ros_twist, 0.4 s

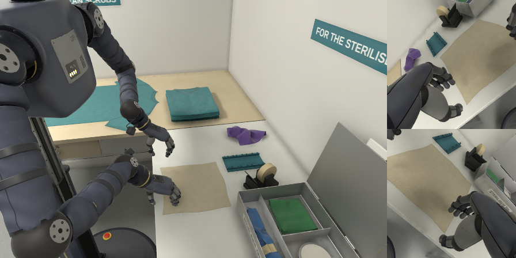R 341 -63 903, -3 -1 -100, 93 38 -3, 50, tips 15 14 125, 21 79 126, 4 79 126, -12 80 122, -27 82 109. L 300 142 943, -4 0 -100, -100 -8 4, 42, tips 15 -18 124, 21 -75 125, 4 -75 125, -13 -76 122, -28 -78 109. Base. Camera 496 -663 1611, -6 83 -56, 100 6 -1

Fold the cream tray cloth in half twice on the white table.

right_twist: {linear: {x: 0.000, y: 0.000, z: -0.024}, angular: {x: 0.00, y: 0.00, z: 0.00}}
right_gripper: {position: 0.050}
right_thumb: {thumb_x: 0.000, thumb_y: 0.000, thumb_z: 0.000}
right_index: {index_x: 0.000, index_y: 0.000, index_z: 0.000}
right_middle: {middle_x: 0.000, middle_y: 0.000, middle_z: 0.000}
right_ring: {ring_x: 0.000, ring_y: 0.000, ring_z: 0.000}
right_little: {little_x: 0.000, little_y: 0.000, little_z: 0.000}
left_twist: {linear: {x: 0.002, y: 0.001, z: -0.082}, angular: {x: 0.00, y: -0.02, z: -0.02}}
left_gripper: {position: 0.050}
left_thumb: {thumb_x: 0.000, thumb_y: 0.010, thumb_z: 0.000}
left_index: {index_x: 0.000, index_y: -0.010, index_z: 0.001}
left_middle: {middle_x: 0.000, middle_y: -0.011, middle_z: 0.001}
left_ring: {ring_x: 0.000, ring_y: -0.010, ring_z: 0.000}
left_little: {little_x: 0.000, little_y: -0.008, little_z: 0.000}
cmd_vel: {linear: {x: 0.000, y: 0.000}, angular: {z: 0.000}}
